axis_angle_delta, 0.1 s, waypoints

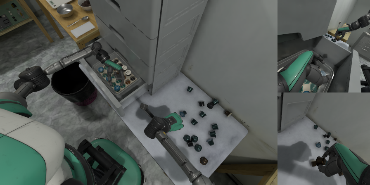R 461 -202 103, -1 -8 -100, 94 -35 2, 12, tips 15 27 124, 15 65 125, 7 45 63, -10 41 57, -22 41 51. L 481 159 101, -64 -47 -61, -60 80 3, 27, tips 15 -18 125, 15 -76 125, 6 -44 74, -10 -41 65, -21 -39 59. Base. Camera 235 -205 850, 33 28 -90, 60 -80 -3

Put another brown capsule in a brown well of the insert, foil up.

right position: 0.4 2.8 2.0; rotation: 0.92 -0.34 0.21 7.3; gripper: 0.0; thumb: 0.1 1.2 -0.3; index: 0.1 -1.1 -0.3; middle: 0.0 0.0 0.0; ring: 0.0 0.2 -0.1; little: 0.1 -0.1 0.0
left position: 0.0 0.0 2.0; rotation: -0.27 0.75 0.61 9.0; gripper: 2.7; thumb: 0.0 -0.1 -0.1; index: 0.0 0.1 0.0; middle: -0.1 0.0 -0.1; ring: 0.0 0.1 0.1; little: -0.1 0.0 0.0
base: 0.0 0.0 0.0
